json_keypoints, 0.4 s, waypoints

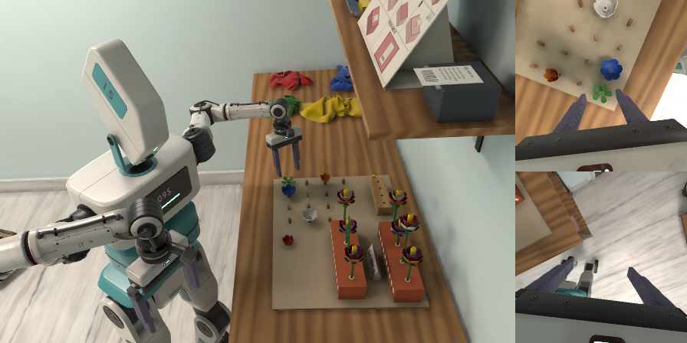R 383 -217 341, 0 0 -100, 0 -100 0, 128. L 154 581 87, 13 -6 -99, -44 -90 0, 70. Base. Camera 945 -559 1164, -50 61 -61, 80 59 -8
{"right": {"points": [383.2, -217.0, 460.6, 383.4, -142.9, 340.7, 383.2, -290.9, 340.6]}, "left": {"points": [137.6, 588.6, 206.1, 133.9, 540.7, 87.4, 173.4, 621.2, 87.5]}, "base": [0.0, 0.0, 0.000]}

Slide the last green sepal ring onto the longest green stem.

{"right": {"points": [383.4, -216.9, 460.6, 383.7, -142.9, 340.6, 383.4, -290.9, 340.6]}, "left": {"points": [136.8, 589.0, 161.9, 132.3, 541.8, 43.0, 171.8, 622.2, 43.3]}}
